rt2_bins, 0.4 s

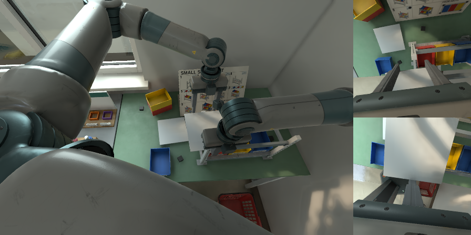R 349 -9 317, 2 1 -100, 55 -83 0, 0. L 514 98 316, -10 -7 -99, 55 -83 0, 80. Base. Head 27 58. Camera 119 32 864, 47 24 -85, 45 -89 0

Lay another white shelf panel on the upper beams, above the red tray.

0 168 83 128 128 128 126 255 169 81 128 128 129 125 97 128 128 128 128 128
